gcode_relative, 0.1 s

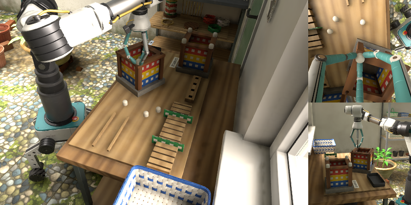R 453 -329 963, 0 0 -100, -34 94 0, 16, tips 0 -14 198, 13 8 199, -12 7 198. Base. Camera 330 -1150 1481, 17 73 -67, 98 -19 5

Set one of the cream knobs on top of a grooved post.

G91 G1 X0.0 Y0.0 Z0.0 A0.0 B0.0 C0.0 S17.0
M100 (index) 0.4 1.2 0.1
